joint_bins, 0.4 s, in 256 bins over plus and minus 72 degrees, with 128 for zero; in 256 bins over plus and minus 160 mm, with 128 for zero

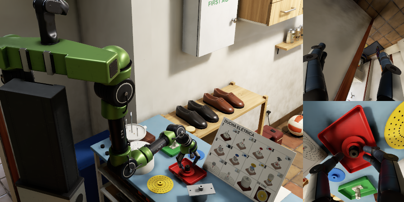R joints 26 -4 102 -21 -63 -146, 437 -435 919, 0 0 -100, -55 84 0, 46, tips 0 -32 145, 12 31 147, -12 30 146. L joints 41 37 76 -30 -114 -46, 532 686 1112, 33 34 -88, -94 6 -33, 126, tips 0 75 145, 12 -74 147, -12 -74 147. Torso joints 772. Base. Camera -994 -765 2129, 82 30 -49, 34 -94 -2

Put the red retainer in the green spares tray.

127 128 122 127 133 131 93 128 128 128 128 128 128 128 128 128 128 128 128 128 128 128 255 128 128 128 128 128 128 128 128 128 128 128 128 128
